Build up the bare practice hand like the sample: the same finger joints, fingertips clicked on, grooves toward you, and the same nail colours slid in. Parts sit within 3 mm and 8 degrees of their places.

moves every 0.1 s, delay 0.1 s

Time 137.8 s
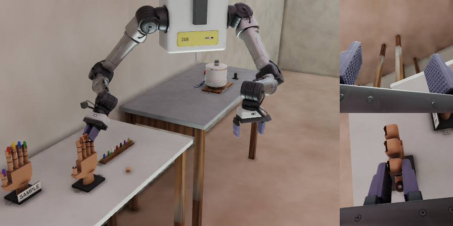C523 R416683620462566435413498549019e415646729 L580671606500600500404500474094e616634679

R500513501e501501500
R500515501
R500512500
hold
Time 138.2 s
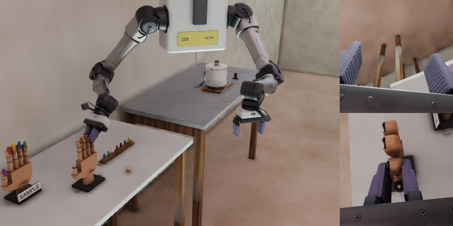C523 R416684620462565434413498549019e416646730 L580671606500600500404500474094e616634679

R500507500
R500505500
R500502500
R500499500
hold
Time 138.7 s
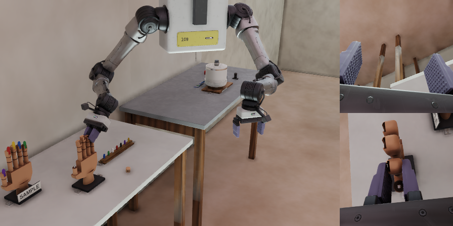C523 R416684620462566435413498549019e415646729 L580671606500600500404500474094e616634679

hold
R500499500500500500517
R500500500
hold
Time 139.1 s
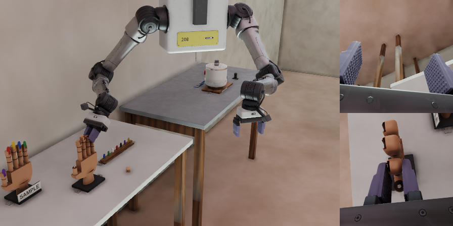C523 R416684620462566435413498549019e415646729 L580671606500600500404500474094e616634679

hold
hold
hold
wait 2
R500493500
